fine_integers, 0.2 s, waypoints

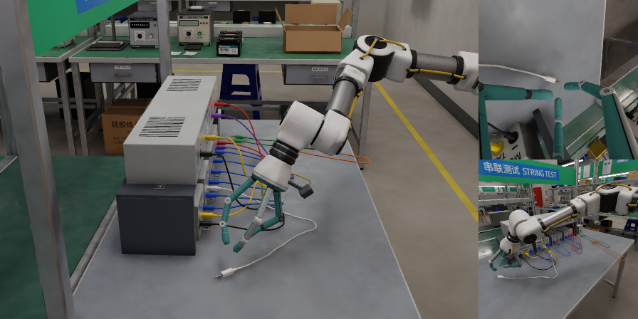R 784 204 853, 45 35 -82, 65 50 57, 24, tips 0 -16 168, 17 10 199, -17 10 200. Base. Camera 736 1152 1460, 4 -92 -40, -100 -4 0
78394,20370,85312,12299,24840,7814,2438,0,-1641,16759,1698,951,19944,-1718,1005,19967,0,0,0

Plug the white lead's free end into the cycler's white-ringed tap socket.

79423,20529,80006,12220,24745,7803,2494,0,-1625,16781,1773,962,19968,-1762,998,19919,14,-2,2
